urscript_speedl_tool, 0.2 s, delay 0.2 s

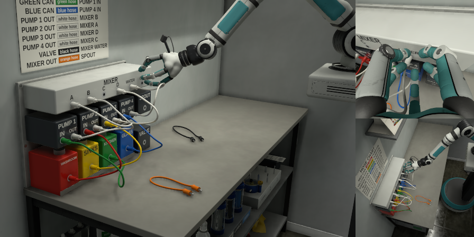R -114 300 1554, -90 42 12, 42 79 44, 36, tips 0 -26 147, 25 -8 147, 15 21 146, -15 21 147, -24 -8 146. Base. Camera 641, 1 29 96, 100 -3 0

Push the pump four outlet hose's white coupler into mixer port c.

speedl(in_tool([-0.001, -0.001, 0.001, 0.00, 0.00, 0.00]), a=5)
rq_move(196)
set_thumb([0.000, 0.000, 0.000])
set_index([0.000, 0.000, 0.000])
set_middle([0.000, 0.000, 0.000])
set_ring([0.000, 0.000, 0.000])
set_little([0.000, 0.000, 0.000])
set_base([0.000, 0.000, 0.00])
